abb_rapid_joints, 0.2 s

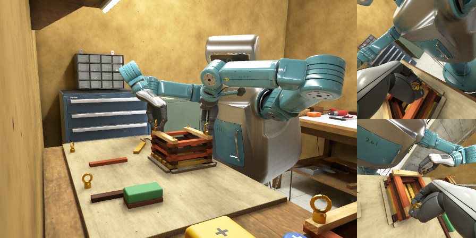R joints 114 15 -79 76 126 -86 -60, 507 8 140, 0 -1 -100, -56 83 0, 10, tips 15 35 123, 21 58 124, 4 61 125. L joints 145 59 -110 127 141 -64 -53, 369 151 139, 0 0 -100, 35 94 0, 11, tips 16 -35 123, 21 -61 125, 4 -63 125. Torso joints 133. Base. Camera 877 891 338, -46 -87 -18, -89 46 1
T_ROB_R: MoveAbsJ [114.4,15.1,-79.2,75.7,125.6,-85.8,-59.9], vmax, fine, tool0;
T_ROB_R: g_MoveTo 9.6;
T_ROB_R: Set_thumb [15.4,34.9,123.4];
T_ROB_R: Set_index [21.3,58.2,124.1];
T_ROB_R: Set_middle [4.0,60.9,124.6];
T_ROB_L: MoveAbsJ [144.9,59.0,-110.0,127.4,140.9,-63.9,-52.6], vmax, fine, tool0;
T_ROB_L: g_MoveTo 11.3;
T_ROB_L: Set_thumb [15.7,-35.4,123.0];
T_ROB_L: Set_index [20.9,-60.6,124.7];
T_ROB_L: Set_middle [4.2,-62.7,125.1];
Set_torso [132.9];
Set_base [0.0,0.0,0.0];

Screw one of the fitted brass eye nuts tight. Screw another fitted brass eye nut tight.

T_ROB_R: MoveAbsJ [116.5,22.2,-82.0,88.4,119.6,-71.8,-37.8], vmax, fine, tool0;
T_ROB_R: g_MoveTo 0.0;
T_ROB_R: Set_thumb [16.8,45.9,119.6];
T_ROB_R: Set_index [20.7,52.7,122.2];
T_ROB_R: Set_middle [4.1,57.2,123.4];
T_ROB_L: MoveAbsJ [140.3,52.3,-107.4,120.2,146.3,-74.3,-71.7], vmax, fine, tool0;
T_ROB_L: g_MoveTo 0.0;
T_ROB_L: Set_thumb [15.6,-39.2,122.2];
T_ROB_L: Set_index [20.8,-55.7,123.8];
T_ROB_L: Set_middle [4.3,-59.5,123.9];
Set_base [0.0,0.2,0.0];
